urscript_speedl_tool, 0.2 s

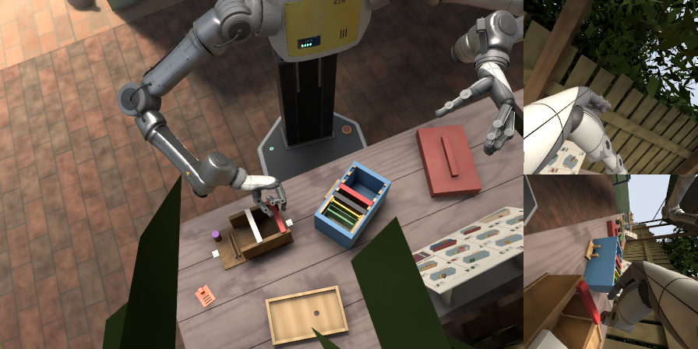R -94 1256 489, 32 71 -63, 92 -6 40, 13, tips 15 30 134, 16 71 135, 7 47 80, -11 44 71. L 326 811 478, -74 30 -60, -59 13 79, 104, tips 9 10 133, 25 -112 135, 6 -113 135, -11 -113 131. Base. Camera 1405, -10 90 43, 99 11 0

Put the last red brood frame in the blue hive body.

speedl(in_tool([0.052, -0.017, 0.051, 0.02, -0.02, 0.02]), a=5) # right
rq_move(224) # right
set_thumb([0.000, 0.000, 0.000]) # right
set_index([0.000, 0.000, 0.000]) # right
set_middle([0.000, 0.000, 0.000]) # right
set_ring([0.000, 0.000, 0.000]) # right
speedl(in_tool([-0.001, -0.002, 0.001, 0.00, 0.00, 0.00]), a=5) # left
rq_move(0) # left
set_thumb([0.000, 0.000, 0.000]) # left
set_index([0.000, 0.000, 0.000]) # left
set_middle([0.000, 0.000, 0.000]) # left
set_ring([0.000, 0.000, 0.000]) # left
set_base([0.000, 0.000, 0.00])
